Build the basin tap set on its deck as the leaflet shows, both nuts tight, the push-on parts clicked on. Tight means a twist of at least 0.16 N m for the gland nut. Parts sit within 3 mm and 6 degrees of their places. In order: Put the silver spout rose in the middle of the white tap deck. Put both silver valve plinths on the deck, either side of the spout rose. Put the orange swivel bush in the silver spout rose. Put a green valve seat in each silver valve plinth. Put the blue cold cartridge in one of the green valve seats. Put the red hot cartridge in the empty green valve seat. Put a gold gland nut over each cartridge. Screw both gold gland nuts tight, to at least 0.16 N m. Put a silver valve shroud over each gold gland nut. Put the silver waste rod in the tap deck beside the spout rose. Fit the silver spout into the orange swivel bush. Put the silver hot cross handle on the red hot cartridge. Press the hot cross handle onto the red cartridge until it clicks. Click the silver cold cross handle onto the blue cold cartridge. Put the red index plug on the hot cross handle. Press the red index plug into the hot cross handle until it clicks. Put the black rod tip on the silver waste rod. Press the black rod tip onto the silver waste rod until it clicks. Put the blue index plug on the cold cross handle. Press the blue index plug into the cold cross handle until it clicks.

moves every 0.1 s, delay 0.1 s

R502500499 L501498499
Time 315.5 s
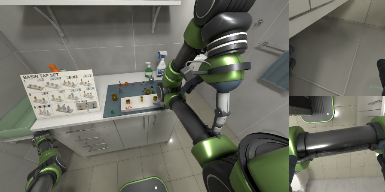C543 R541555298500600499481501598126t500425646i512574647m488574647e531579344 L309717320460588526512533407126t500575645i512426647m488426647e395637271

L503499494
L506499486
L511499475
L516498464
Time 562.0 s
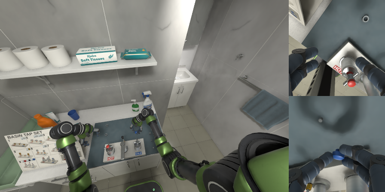C543 R485702349484595472597510480011t500486645i512513646m488515647e542656281 L410670321500600499569501572060t500539646i512462647m488463647e436660246

R524497478487518508500
R522498476487518509500
R521499474488518510500
R520499472488518510500
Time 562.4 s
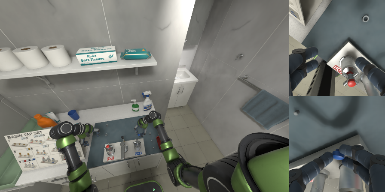C543 R491701342469588464590515459011t500486645i512513646m488515647e547659272 L410670322500600499569501572060t500539646i512462647m488463647e436660246

R520500471489518511500
R520501472489518512500
R519504475491516511500
R516507482493513509500
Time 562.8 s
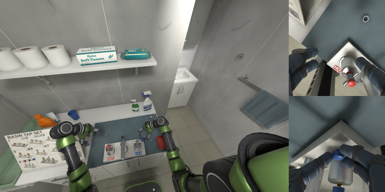C543 R496701335453580462579519442011t500486645i512513646m488515647e551661262 L410670322500600499569501572060t500539646i512462647m488463647e436660246

R511508488495509506500
hold
hold
hold
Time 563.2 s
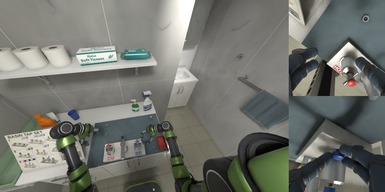C543 R499703331444574463572520433011t500486645i512513646m488515647e552661254 L410670322499600499569501572060t500539646i512462647m488463647e436660247

hold
hold
R501500499
R501502499500500502500
R501505499500500504500
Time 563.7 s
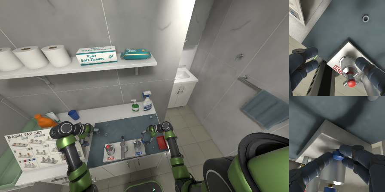C543 R500703331444574463572520433011t500486645i512513646m488515647e553661254 L410670322499600499569501572060t500539646i512462647m488463647e436660246

R502507499500500506500
R502508499501500505500
R501507499
R501507499
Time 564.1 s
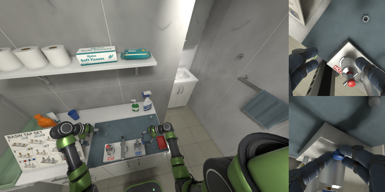C543 R500706331440571463570525433011t500486645i512513646m488515647e553661254 L410670322499600499569501572060t500539646i512462647m488463647e436660246

hold
hold
R500499499
hold
hold
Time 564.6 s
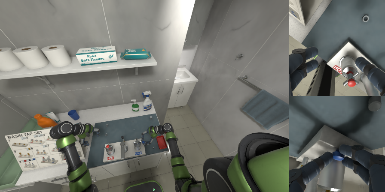C543 R500706331440571463570525433011t500486645i512512646m488515647e553661255 L410670322499600499569501572060t500539646i512462647m488463647e436660247

hold
hold
hold
Rt500504498i500497499m500495498
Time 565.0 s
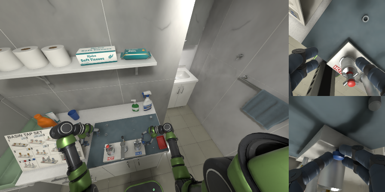C543 R500706331440571463570525433011t500486645i512512646m488515647e552661254 L410670322499600499569501572060t500539646i512462647m488463647e435660246

Rt500501500i500499500m500499500
Rt500499500i500501500m500501500
Rt500498500i500503500m500503500
Rt500496500i500504500m500504500
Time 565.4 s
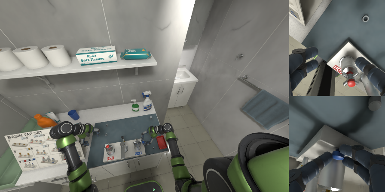C543 R500706331440571463570525433014t500484645i512513646m488516647e553661254 L410670322499600499569501572060t500539646i512462647m488463647e436660246

Rt500493500i500509500m500507500
Rt500487500i500514500m500512500
hold
hold
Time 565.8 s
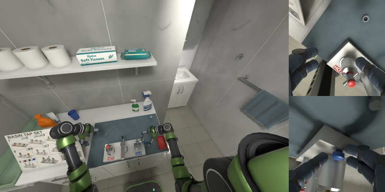C543 R500706331440571463570525433036t500473645i512525646m488526647e553661254 L410670322499600499569501572060t500539646i512462647m488463647e436660246

hold
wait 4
R502497500
R505493502
R507487503
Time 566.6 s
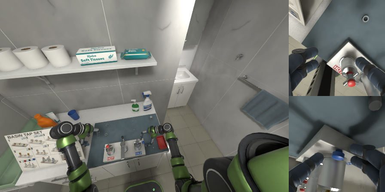C543 R500706331440571463570525433042t500470645i512528646m488529647e553661254 L410670322499600499569501572060t500539646i512462647m488463647e436660246

R508481504
R507480503
hold
R502492500
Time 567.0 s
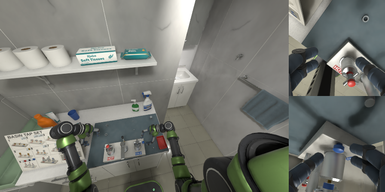C543 R502701332440571463570525433042t500470645i512528646m488529647e553661255 L410670322499600499569501572060t500539646i512462647m488463647e436660246

R501497499
hold
hold
R500498499502498497500t500503500i500498500m500496499
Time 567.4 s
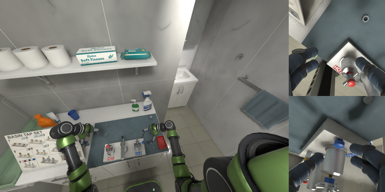C543 R502700332440571463570525433042t500470645i512528646m488529647e553661255 L410670322499600499569501572060t500539646i512462647m488463647e436660246

R498497499504496493500t500502499i500499500m500498499
R496495498507493487500t500505499i500497500m500495499
R494495497510492483500t500501500i500500501m500500501
R494496496512490481500t500503500i500498500m500498500
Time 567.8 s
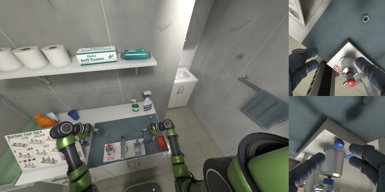C543 R502699332451579465577521439036t500474645i512527646m488526646e552661256 L410670322499600499569501572060t500539646i512462647m488463647e436660246

R493497495513490481500t500500501i500498500
R493498494514490481500t500502500m500497500
R493498494515490481500t500499500i500501500m500501500
R494499494515490482500i500499500m500500501
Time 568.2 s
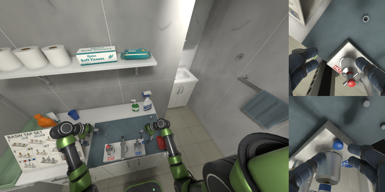C543 R500699331470591472585513449034t500474645i512525646m488525646e552661255 L410670322499600499569501572060t500539646i512462647m488463647e436660246

R494499495516490482500
R494500494516490483500i500499500
R494501494517490484500
R495503495515491487500m500500499
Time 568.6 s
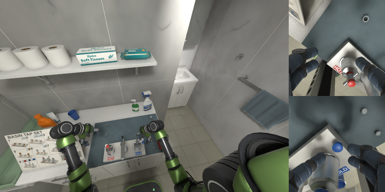C543 R499699330494599488593501462035t500473645i512525646m488525647e553661253 L410670322499600499569501572060t500539646i512462647m488463647e436660246

R496504496512493490500
hold
hold
hold
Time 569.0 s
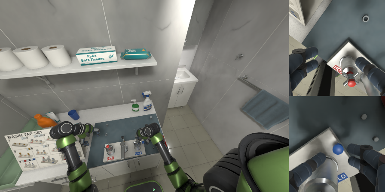C543 R498700330503600499595497468035t500473645i512525646m488525646e554661251 L410670322499600499569501572060t500539646i512462647m488463647e436660247

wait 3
R500501499
R500501498
hold
hold
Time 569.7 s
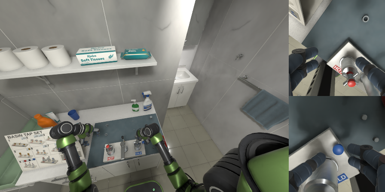C543 R498700330503600499595497468035t500473645i512525646m488525646e554661251 L410670322499600499569501572060t500539646i512462647m488463647e436660247

hold
R502507500t500503500i500497500m500497500
R502513500t500504500i500496500m500496500
R502516500i500496500
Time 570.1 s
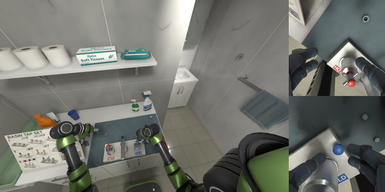C543 R498702330503600498595497468031t500475645i512523646m488523646e554661251 L410670322499600499569501572060t500539646i512462647m488463647e436660246

R501514499t500504500i500496500m500496500
R501509499i500496500m500496500
Rt500504500i500496500m500496500
Ri500496500m500496500
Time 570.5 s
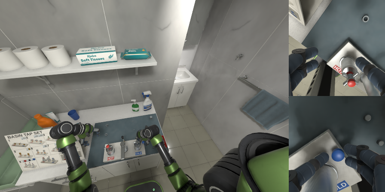C543 R498706329503600498595497468023t500479645i512519646m488520646e554661250 L410670322499600499569501572060t500539646i512462647m488463647e436660246

Rt500504500i500496500m500496500
Ri500496500m500496500
Rt500503500i500496500m500496500
Rt500504500i500496500m500496500
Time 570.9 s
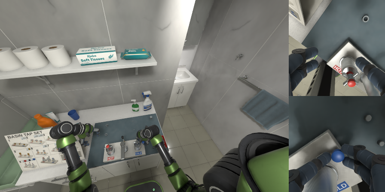C543 R498706330503600499595497468015t500483645i512514647m488515646e555661250 L410670322499600499569501572060t500539646i512462647m488463647e436660246

R501498499t500499500i500501500m500496500
R501489499t500502499i500498499m500499499
R501477499t500506498i500495498m500496498
R500458499t500509497i500493498m500495498
R499443498t500507498i500495499m500496499
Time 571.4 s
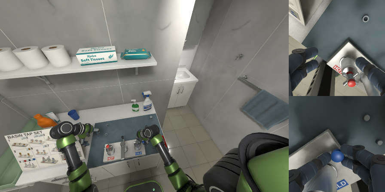C543 R498704330503600499595497468014t500483645i512514646m488514646e554661250 L410670322499600499569501572060t500539646i512462647m488463647e436660246

R496432496500501500500m500495499
R491431492t500506498i500495498m500494498
R480442485500502500500t500507497i500493497m500493497
R471460479500503499500t500508497m500492497
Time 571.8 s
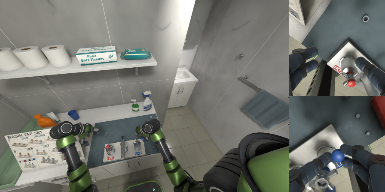C543 R497684329502600499594497467012t500485645i512513647m488514647e552661255 L410670322499600499569501572060t500539646i512462647m488463647e436660246

R470486479i500493497
R476506483
R487513489
R495510494
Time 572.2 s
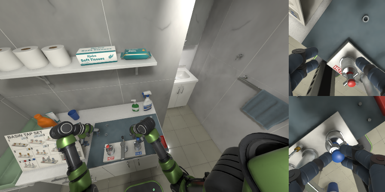C543 R488677323504600499593496465011t500485645i512512646m488513646e550661257 L410670322500600499569501572060t500539646i512462647m488463647e436660246

R499504498500500501500
hold
hold
hold
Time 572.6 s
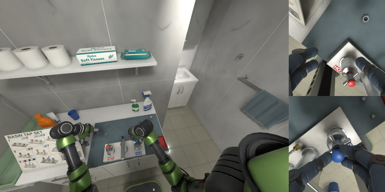C543 R487679322503600499593497465011t500485645i512512646m488513646e550661257 L410670322499600499569501572060t500539646i512462647m488463647e436660246

hold
R501500499
R502502500499501499500
R502504501497501498500
R502505501
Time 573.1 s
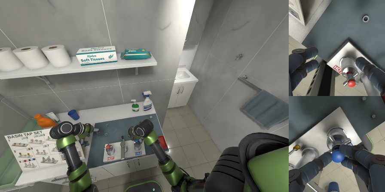C543 R487679322504600498593496464011t500485645i512512646m488513646e550661257 L410670322499600499569501572060t500539646i512462647m488463647e436660247

R501506501
R501507500
R501507499
hold
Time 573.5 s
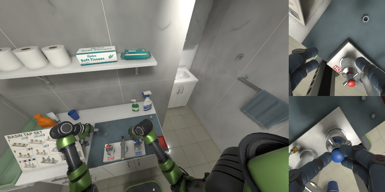C543 R487681323505600496593494464011t500485645i512513646m488513646e549661257 L410670322500600499569501572060t500539646i512462647m488463647e436660246

hold
hold
R501500499500501500500i500494498
Rt500503499i500497499m500497499
Rt500499500i500501500m500501500
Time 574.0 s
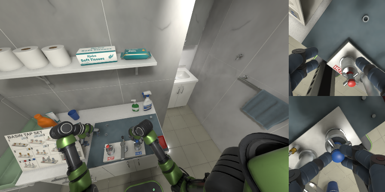C543 R487682323505600496593494464011t500485645i512513646m488513646e550661257 L410670322499600499569501572060t500539646i512462647m488463647e436660246

R500500499500499500500t500498500i500502500m500502500
Rt500497500i500503500m500503500
R501498499500499501500t500496500i500504500m500504500
R501490499502500503500t500491500i500511500m500510500
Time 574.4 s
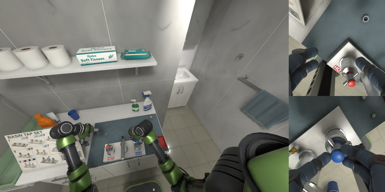C543 R487682323505600496593494464018t500481645i512516646m488516646e550661257 L410670322499600499569501572060t500539646i512462647m488463647e436660246

R504482498504500505500t500493500i500509500
R514482494504500505500
R525489490
R524499490
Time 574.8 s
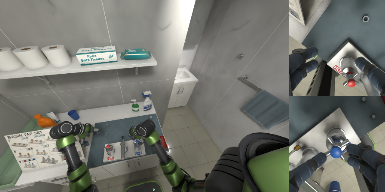C543 R489678322500600499593499464033t500475645i512524646m488525646e551661256 L410670322500600499569501572060t500539646i512462647m488463647e436660246

R515507494t500499500
R505514498
R500518500
R500516499t500499501
